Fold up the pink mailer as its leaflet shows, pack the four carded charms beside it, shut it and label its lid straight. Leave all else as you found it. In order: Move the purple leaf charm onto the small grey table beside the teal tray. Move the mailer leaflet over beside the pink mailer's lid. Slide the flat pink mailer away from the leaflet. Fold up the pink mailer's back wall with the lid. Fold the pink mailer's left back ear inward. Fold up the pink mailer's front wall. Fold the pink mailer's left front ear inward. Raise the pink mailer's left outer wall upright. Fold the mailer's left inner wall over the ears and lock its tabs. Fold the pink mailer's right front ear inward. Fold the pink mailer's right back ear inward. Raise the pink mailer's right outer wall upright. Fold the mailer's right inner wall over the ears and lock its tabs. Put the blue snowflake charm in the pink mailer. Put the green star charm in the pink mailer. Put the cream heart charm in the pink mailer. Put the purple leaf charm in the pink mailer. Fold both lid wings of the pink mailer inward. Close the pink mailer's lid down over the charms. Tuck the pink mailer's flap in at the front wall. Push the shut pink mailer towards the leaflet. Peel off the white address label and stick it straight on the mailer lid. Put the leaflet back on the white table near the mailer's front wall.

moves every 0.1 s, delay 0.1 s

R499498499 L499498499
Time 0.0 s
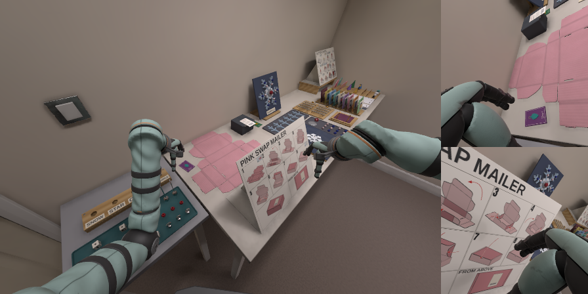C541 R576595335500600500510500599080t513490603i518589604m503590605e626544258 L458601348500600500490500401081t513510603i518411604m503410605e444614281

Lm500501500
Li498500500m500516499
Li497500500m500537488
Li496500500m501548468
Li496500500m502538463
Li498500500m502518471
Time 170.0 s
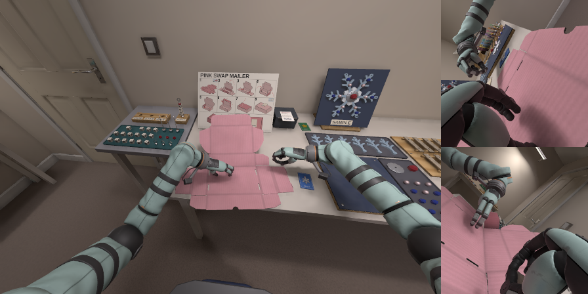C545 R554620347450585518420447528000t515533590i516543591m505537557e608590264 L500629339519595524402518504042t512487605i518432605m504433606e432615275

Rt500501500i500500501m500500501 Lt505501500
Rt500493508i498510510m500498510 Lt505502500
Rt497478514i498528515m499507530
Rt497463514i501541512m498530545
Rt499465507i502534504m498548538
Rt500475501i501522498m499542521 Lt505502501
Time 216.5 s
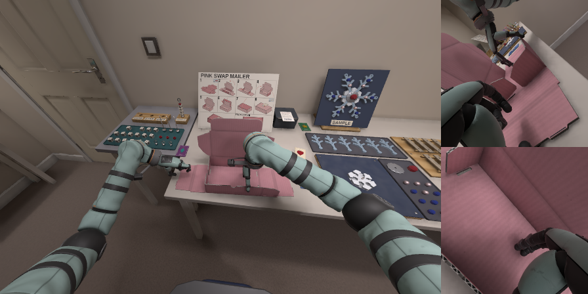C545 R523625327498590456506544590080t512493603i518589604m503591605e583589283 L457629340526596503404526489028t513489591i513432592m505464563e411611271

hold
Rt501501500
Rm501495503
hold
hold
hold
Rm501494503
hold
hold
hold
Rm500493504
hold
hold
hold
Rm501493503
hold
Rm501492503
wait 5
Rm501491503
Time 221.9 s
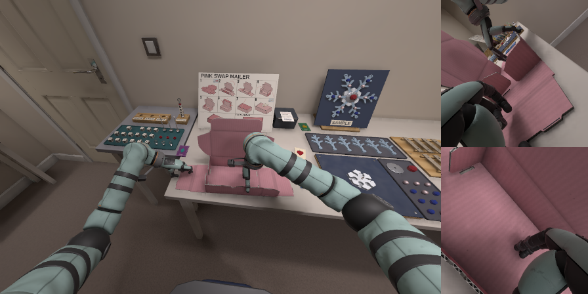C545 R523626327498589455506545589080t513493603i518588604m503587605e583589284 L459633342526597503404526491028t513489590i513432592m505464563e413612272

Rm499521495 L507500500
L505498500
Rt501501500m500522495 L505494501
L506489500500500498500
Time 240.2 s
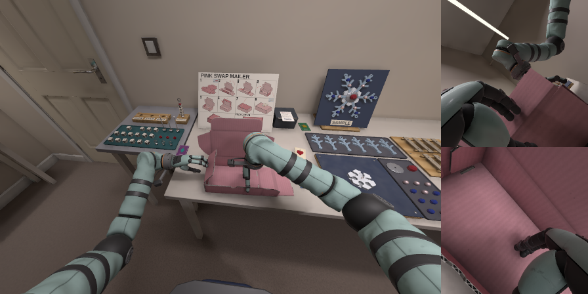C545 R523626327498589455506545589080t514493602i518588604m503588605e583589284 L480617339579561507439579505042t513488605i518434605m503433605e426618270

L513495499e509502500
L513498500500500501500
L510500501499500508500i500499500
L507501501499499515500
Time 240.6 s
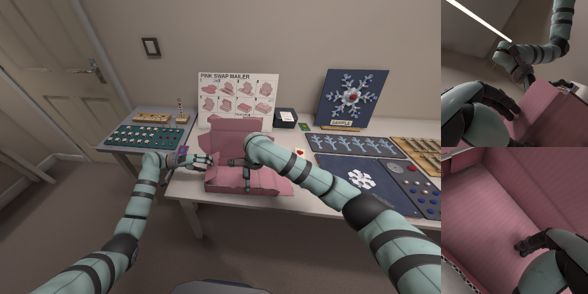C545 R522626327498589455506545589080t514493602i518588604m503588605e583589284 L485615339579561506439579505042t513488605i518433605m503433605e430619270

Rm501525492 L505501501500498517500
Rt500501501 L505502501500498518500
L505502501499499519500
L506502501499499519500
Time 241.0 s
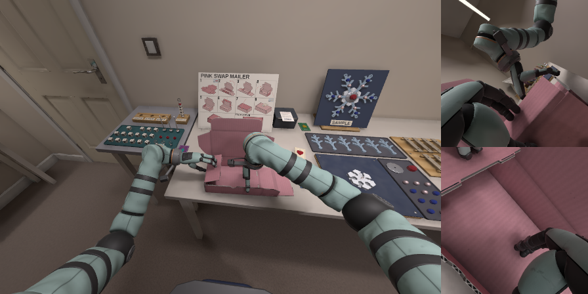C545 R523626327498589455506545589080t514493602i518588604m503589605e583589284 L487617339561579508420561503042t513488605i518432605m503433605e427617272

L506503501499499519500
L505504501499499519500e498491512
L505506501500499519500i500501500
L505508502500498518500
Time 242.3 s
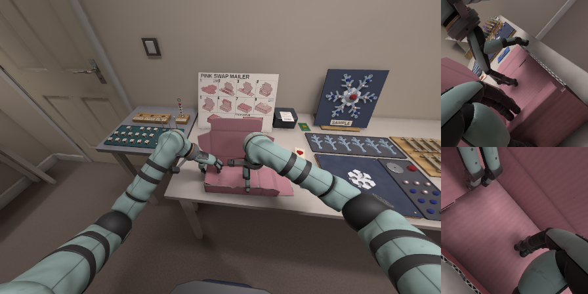C545 R522626327498589455506545589080t513493602i518588604m504589605e583589284 L488623339511599508401511498042t513488605i518433605m504433605e425609282

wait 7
Rm501524493
hold
hold
hold
hold
Lm499501500
hold
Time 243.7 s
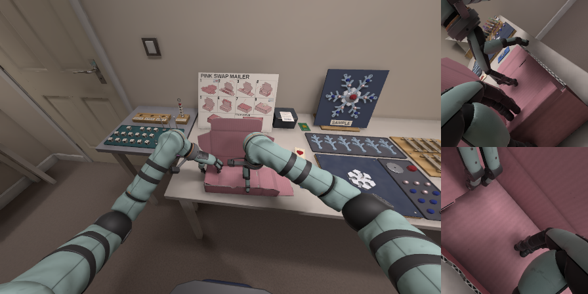C545 R522626327498589455506545589080t513493602i518588604m504589605e583589284 L488623339511599508401511498042t513488605i518433605m504433605e425609282

hold
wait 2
Lm501500500
hold
Rm500524493
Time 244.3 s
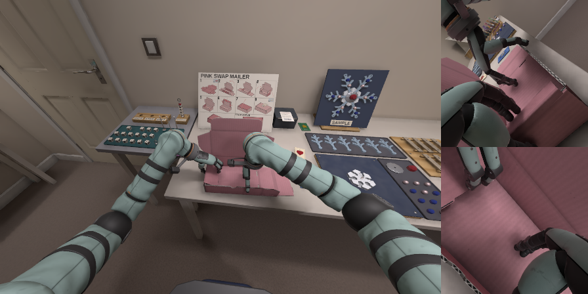C545 R522626327498589455506545589080t513493602i518588604m504589605e583589284 L488623339511599508401511499042t513488605i518433605m503433605e425609282

hold
hold
hold
hold
hold
hold
Rm501524493
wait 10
Lm500501500
hold
hold
hold
hold
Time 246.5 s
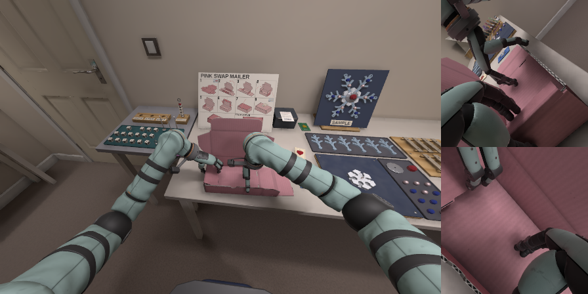C545 R522626327498589455506545589080t513493602i518588604m503589605e583589284 L488623339511599508401511498042t513488605i518433605m503433605e425609282

L500501501t500499500
L499503502500502499500t500495500i500505500
L499505504500503497500
L498506506502503497500t500495500i500499500
L498506507506501500500t500493499i500504500m500503500
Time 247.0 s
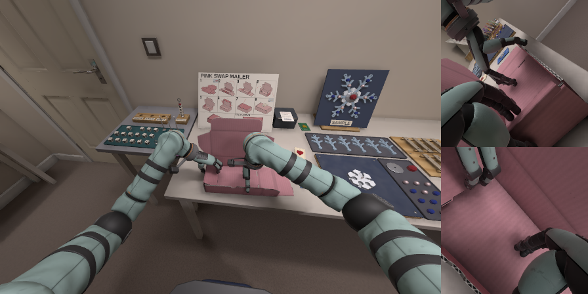C545 R522626327498589455506545589080t513493602i518588604m504589605e583589284 L488624340513599507401513501039t513486605i518436605m504434605e425609282

Rt500501500 L499505507508500502500
L500505507508499504500t500494499i500507500m500504500
Rm501523494 L500505507508498509500t500495499i500506499m500503499
L501504505508497514500t500495499i499506499m500503499e506500502
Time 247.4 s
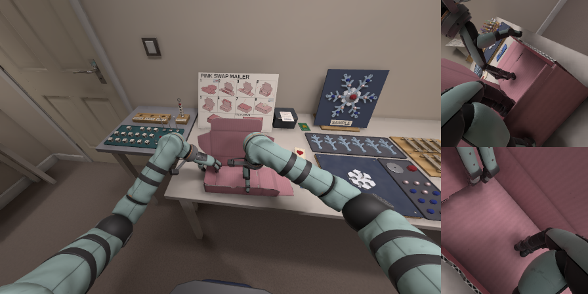C545 R522626327498589455506545589080t513493602i518588604m504589605e583589284 L487626343511598518401511503032t513481604i518437606m504436605e426610280

L502504503508496516500t500495499i499506499m500503500
L501505502509496515500
Rm500523493 L500506501510496511500t500494499i500506499m500502500
L499506500511498505500t500493499i500506499m500503500
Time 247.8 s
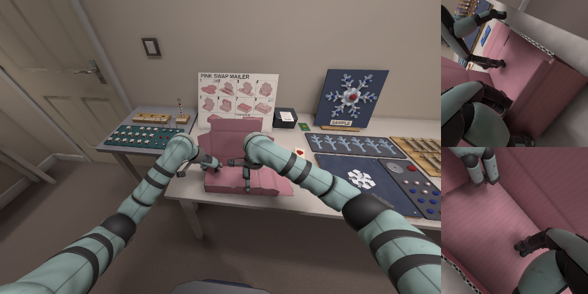C545 R522626327498589455506545589080t514493602i518588604m504589605e582589284 L487628344489595530401489498026t514478604i518440605m504440605e427610281

L498506500511501497500t500492498i500507499m500503499
L497506500511504491500t500491498i500507499m500503499
L496506499511506489500t501489498i500507499m500503499
L496506499511507488500t502489497i500508498
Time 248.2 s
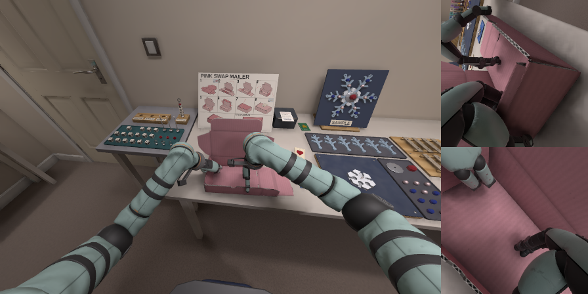C545 R522626327498589455506545589080t514493602i518588604m504589605e582589284 L487629344492589546400492497021t512477603i518443605m504442604e425615275

L496504499510507489500t502489498i500509498m500503500
Rm500523494 L497503499509507491500t503488497i499511498m500504500
L498503500509505494500t503488497i499512497m500505499
L499503500508502496500t503487496i499513496m500506498e501508484
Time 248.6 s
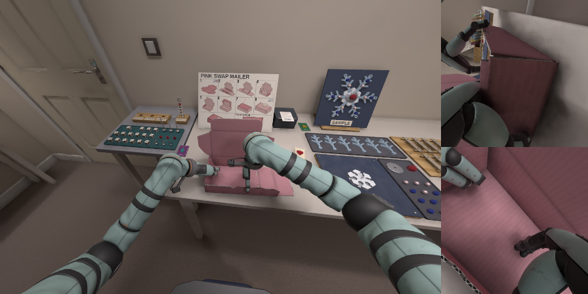C545 R522626327498589455506545589080t514493602i518588604m503589605e583589284 L486630344511580559401508507017t512473603i518443605m504444605e421619266

L499503500505501498500t503486496i500514496m500506498
L499503500t503484494i500514495
Lt503482494i500514495m500505498
Lt503481493i499514495m500505498
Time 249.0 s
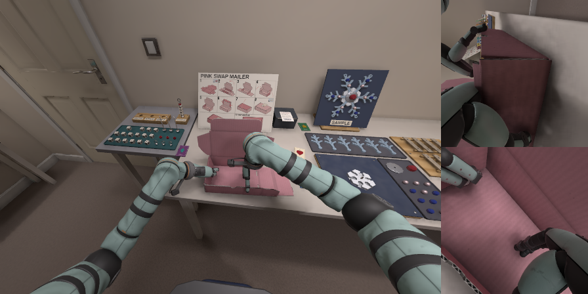C545 R522626327497589455506545589080t514493602i518588604m504589605e582589284 L486630344514576564401510509014t512473603i518446605m503446604e421620263

Rt499501500
Lt504479492i499516494m500506498
L499503500502501499500
Lt504477491i500517494m500506498
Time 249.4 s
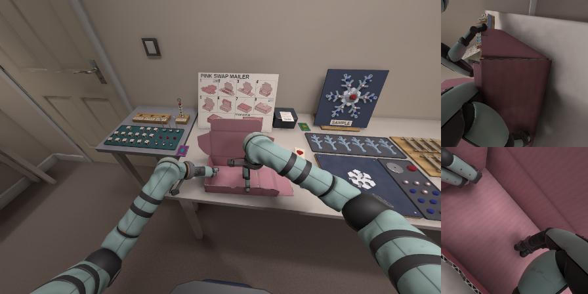C545 R522626327497589455506545589080t513493602i518588604m504589605e582589284 L486630344513576564401510509013t512472603i517446605m503447604e421620263

hold
Rm500523493 Lt504476489i500517493m501507497
hold
Lt505474488i498518492
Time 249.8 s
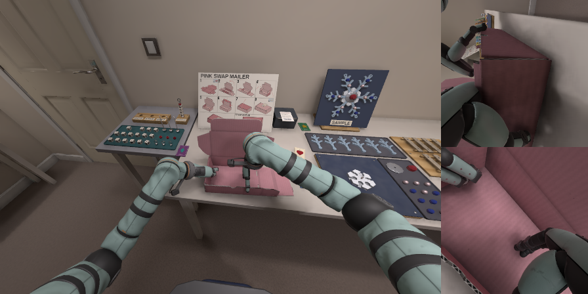C545 R522626327498589455506545589080t513493602i518588604m503589605e582589284 L486630344513576564401509509011t512472603i518448605m503448604e421620263

L500503500
L500503500502502498500t505473487i498518492m500507497
L499503500503503497500
L499504500505502498500t505471485i501519491m500507496
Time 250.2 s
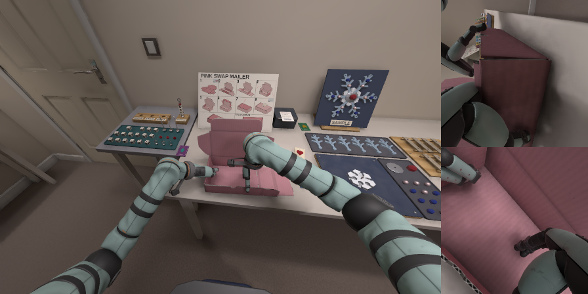C545 R522626327498589455506545589080t513493602i518588604m503589605e582589284 L486630344513576564401510509010t512471603i515449604m504449604e421620263

L499504500506501499500
L498505499507501500500
L499505499507500501500
L499506499507500501500i495515493m500505498
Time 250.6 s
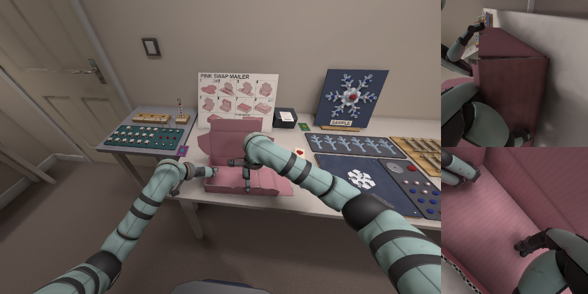C545 R522626327497589455506545589080t513493602i518588604m504589605e582589284 L485629344511573567401508508007t514470603i522452604m504451603e421621261

L499506498507500501500
L500506499507499501500
L501506499507499501500t503470484i496517492m500508498
L501506499507500501500
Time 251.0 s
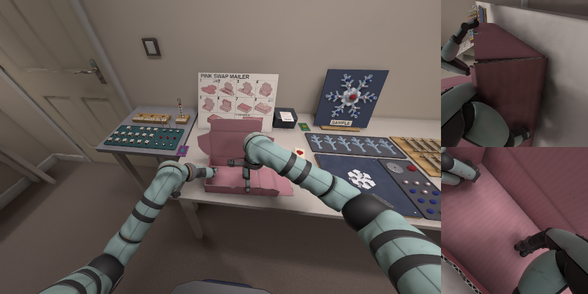C545 R522626327497589455506545589080t513493602i518588604m504589605e582589284 L485629344505571570400504504004t514469603i520453604m504451602e423622260

Rm500523494 Li497518491
Rt500501500
Rm500522494 L500506500506501499500m500508496
hold
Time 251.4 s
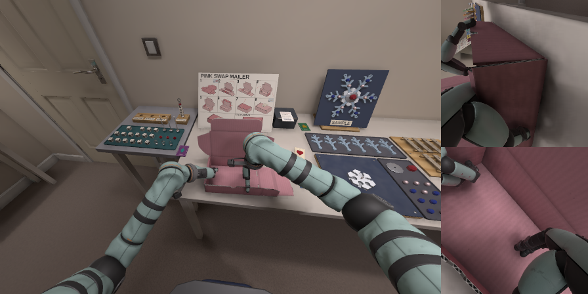C545 R522626327498589455506545589080t513493602i518588604m503589605e582589284 L485630344503571571400502503003t514469603i518453604m504452604e424623259

hold
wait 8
L500506500505502498500
L499506500504507494500t503475489i500514494m501505498
L498506500503511490500t502480492i500510496m500503499
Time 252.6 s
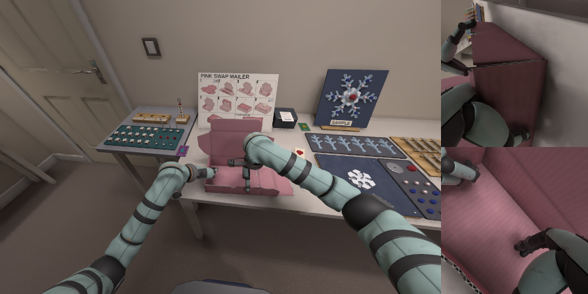C545 R522626327497589455506545589080t513493602i518588604m504589605e582589284 L485630344505571570400503504004t513470603i517454604m503453603e424623259

Rm499521495 L497506499507508492500t502482493i499507497m500502499
L497507499511504497500t501483494i497504498m499500500e499507481
L498509500512500501500t501485495i498503499m500499500
L499510500511497504500t500486495i500502499
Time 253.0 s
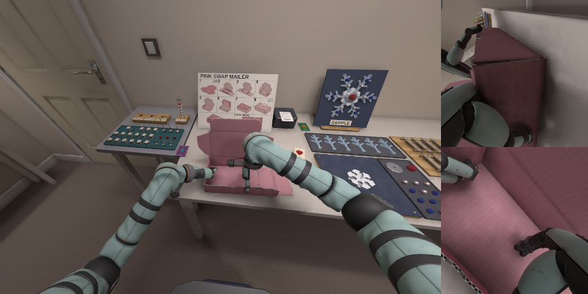C545 R522626327497589455506545589080t514494602i518588604m504589605e582589284 L485629344511568573401507508005t515472604i518455604m503453603e421622259

L500510500511496505500t499488496
Rm498521495 L501510500510495505500t499490497i500503499
L501509501509495504500
Rt500500501 L501509502508496503500t500491497i499503499m500501500e503505487
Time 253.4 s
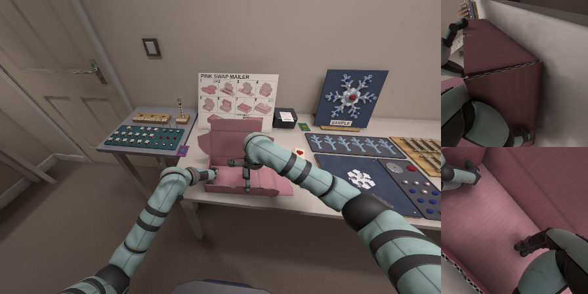C545 R522626327497589455506545589080t513494602i518588604m503589605e582589284 L485629344497564577400498498006t513471604i518453604m503451604e428625255

Rt500497501 L500508502507498502500e497503490
Rt499496501 Lm500501500
Rm500521494
Rt500498500
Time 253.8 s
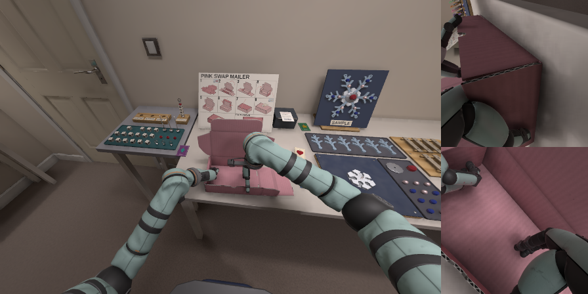C545 R522626327498589455506545589080t513490603i518588604m503589605e583589284 L485629344494562578400496496006t513470604i517452605m503450604e429626254

hold
Lt500493498
L501508502504500500500t500494498i500503499m500501500
L501505502498501499500t500498500i500501500
L501501503491502498500t500501500i500499500m500499500
L502496503487503497500i500498500m500498500
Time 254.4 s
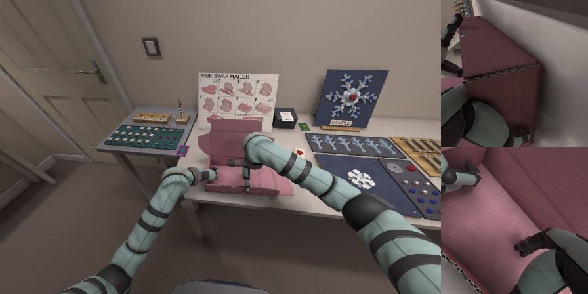C545 R522625327498589455506545589080t513489603i518588604m503589605e583589284 L485630344495565575400496497007t512471604i517452605m503451605e429625256

Rm500522493 L503490501484503497500t501501500i500497500m500497500
L504483498483501498500t501501499i500497500m500497500
R501509498m501523493 L504478496482500499500t500504499i500494500m500494500
R502504499498501501500t500501500 L504474496482500500500t500510499i500488500m500489500e503482531
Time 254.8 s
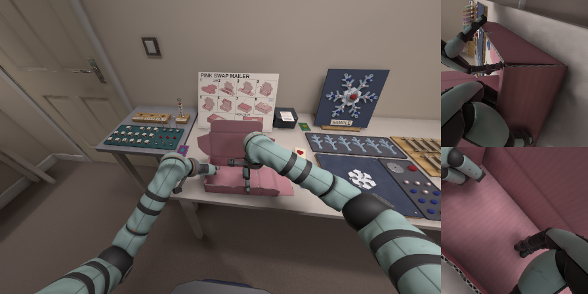C545 R523625327498589455506545589080t513489603i518588604m503588605e583589284 L486626343500581558400500501014t513475605i517449605m503448605e428620266

R503496500501501501500m501524493 L504472496481500500500t500517499i500483501m500484501e502479532
R504485500501501500500e503494502 L503474497481500500500t500523499i500481501m500482501e499477532
R505473498m500507497e505486506 L505479498483501500500t500519500i500481501m500482501
R507462497m500486505e509476508 L516487498488502500500t500511500i500488500m500488500
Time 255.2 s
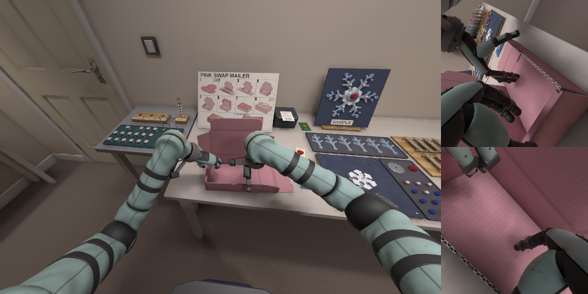C545 R523623326497590457507543590080t513490603i518588604m504609600e584588282 L487615339500594533400500501045t513491604i517433606m503433605e428611278

R509459497m499481506e510473508 L528495498493503500500t500503500
R507473498m499483505 L535499499495504500500i500498499
Rm500491502 L533500500496505500500
L520500500498503500500
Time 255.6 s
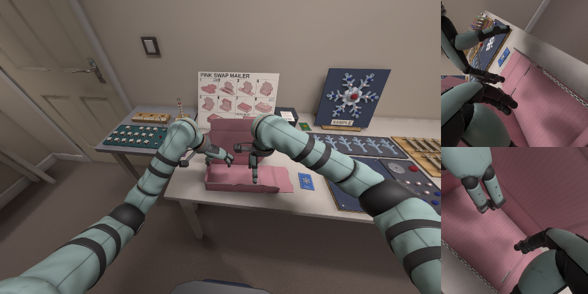C545 R526608326497590457507543590080t513489603i518588604m503594605e588578286 L498612339501598520400500505067t513501604i517421606m503421605e435605286

Rm500498500
hold
hold
hold
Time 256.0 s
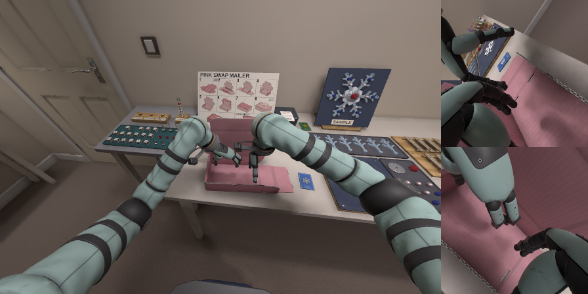C545 R526608326497590456507544590080t513490603i518588604m503590605e588577285 L503613339501598518400500508067t513501604i517421605m503421605e438604288

hold
R501499498
R501499497 L499499498
hold
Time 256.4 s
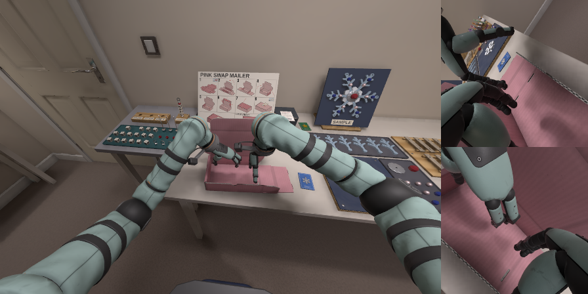C545 R527608325497590456507544590080t513490603i518588604m503589605e588577285 L503613339501598518400500508067t513501604i517421605m503421605e438604288

hold
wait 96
Ri499501500m500496500
Ri498501499m500476497
Ri496501499m501455481
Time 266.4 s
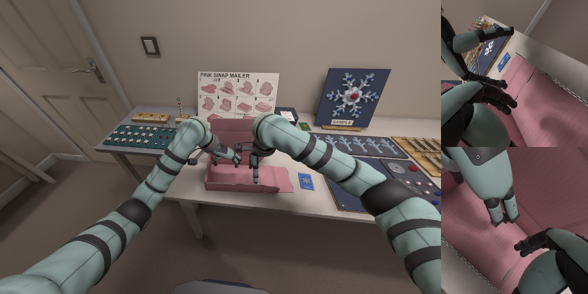C545 R527608325497590456507544590080t513490603i518589604m503589605e588577285 L503613338501598518400500508067t513501604i517421605m503421605e438604287

Rm501454466
Ri497500500m501470461
hold
hold
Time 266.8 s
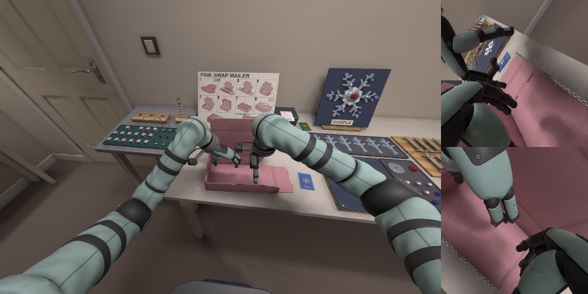C545 R527608325497590456507544590062t513490603i514590604m504539575e588577285 L503613338501598518400500508067t513501604i517421605m503421605e438604287

Rm501499496
hold
hold
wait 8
R504499498503493502500t500509500i500495501 L501512505500499500500
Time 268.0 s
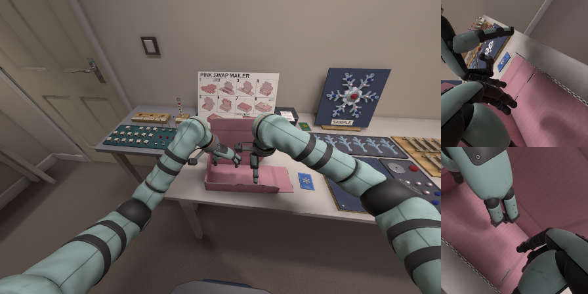C545 R527608325497590456507544590060t513490603i513589604m505536563e588577285 L503613338501598518400500508067t513501604i517421605m503421605e438604287

R509500497506486504500t500513496i500490499 L502526510
R511501497507484504500t500516489i500489496 L502532506500499500500e510511489
R511501497507484504500t500513488i500488489 L501532501e503510489
R510501496507484504500i500489488 L500525499e494505495
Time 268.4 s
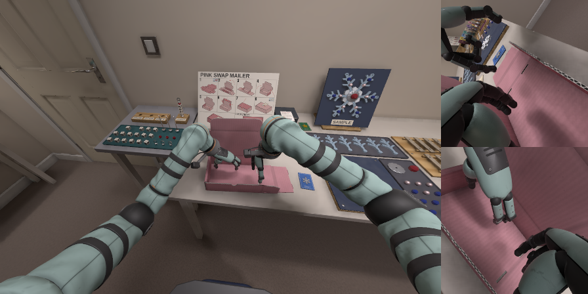C545 R530609325500593462490537592043t513502600i513579604m505536563e592583281 L503623341501599517400500507067t513501604i517421605m503421605e440607284

R509500496507485504500t500504495i500494492 L499517499e495502498
R509500497507485504500t500502498i500497496 L499513499
R510501497506484504500t500502500i500499500 L499511499
R511502497506484505500t500508499i501492497m500500498 L499511499
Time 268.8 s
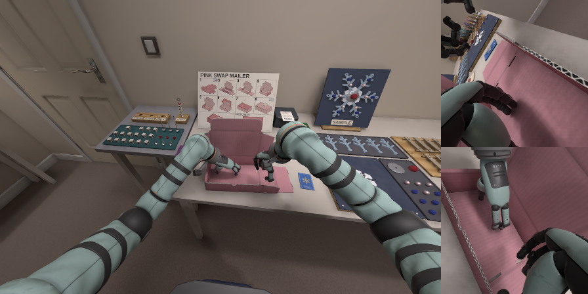C545 R534610324501596473466526591030t513510591i513569592m505536563e596592274 L504631342502598518400501507067t513501604i517421605m503421605e438609283

R511503499507484505500t500502500i500500499m499500500e504518483 Lt501500501i502500501
R511502500507484504500t500505499i500495498m500500498e502516484 L499511501
R510501499506484504500t500496500i499503501m500500501e503512485 Lt502500501
R510501498506484504500e504510486
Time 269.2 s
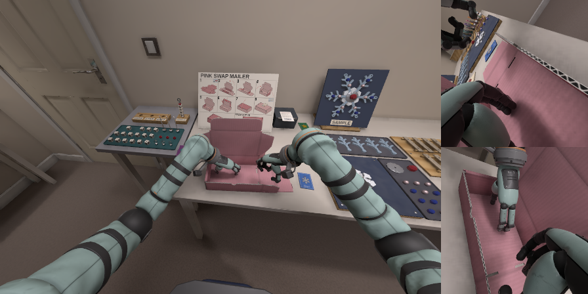C545 R539611324500599483444513581024t513515591i513565591m505536562e598599267 L504631342503598518400501506067t511501604i516422605m503421605e438609284

R511502499507484504500 Lt502499500i503498500
R511502499507484504500i500502500 Lt503499500i504498500
R510501499507484504500
R510501499507484504500 Li504498500
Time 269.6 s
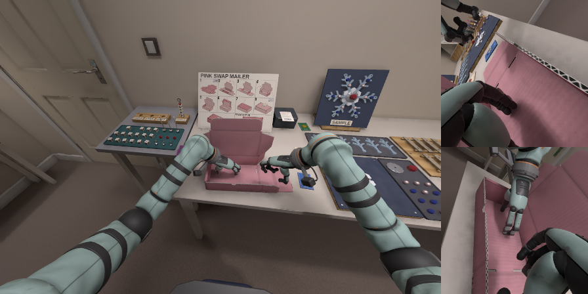C545 R544612324496600493425502566028t513511591i513567592m505536562e599603260 L504631343503598518400501506067t512501604i516422605m503421605e439609284

R511502498506484504500 Li504498500
R511502498506484504500e500506492 Li505498500
R511501499507484504500 Lt503499501
R510501499507484504500
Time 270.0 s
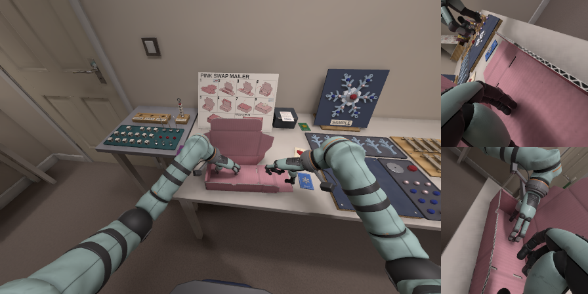C545 R548613323490599502411490545028t513511591i513568592m505536562e600606256 L504631343502598518400501506067t512501604i517421605m503421605e438609284

R511502497507485503500
R513507490508489501500 Lt503499500i505497500
R514513482509494500500
R510521480507499498500e495520467
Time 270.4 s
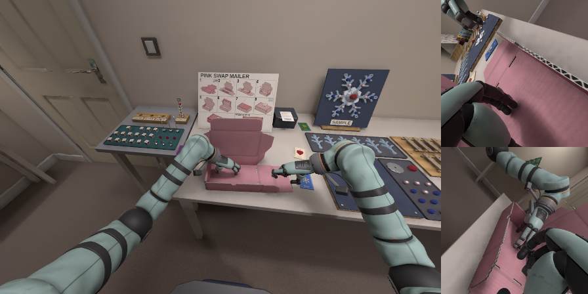C545 R553615321484598511405482524028t513511591i513568592m505536562e601608251 L504631343502598518400501506067t513501605i517421605m503421605e438609284

R506528483504503497500
R502531491502503498500
R501529499 Li505497500
R502517511499502500500
